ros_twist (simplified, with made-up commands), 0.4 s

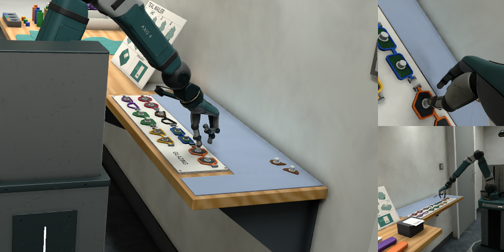R 168 -495 37, -7 -8 -99, 30 -95 5, 11, tips 15 28 125, 15 66 125, 7 43 74. Base. Camera -1331 217 653, 86 -38 -33, -37 -92 11

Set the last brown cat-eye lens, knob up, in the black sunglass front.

twist: {linear: {x: -0.008, y: -0.070, z: 0.030}, angular: {x: 0.03, y: -0.03, z: -0.09}}
gripper: {position: 0.012}
thumb: {thumb_x: -0.002, thumb_y: 0.000, thumb_z: -0.001}
index: {index_x: 0.000, index_y: 0.000, index_z: 0.000}
middle: {middle_x: 0.000, middle_y: 0.000, middle_z: 0.000}
cmd_vel: {linear: {x: 0.000, y: 0.000}, angular: {z: 0.000}}
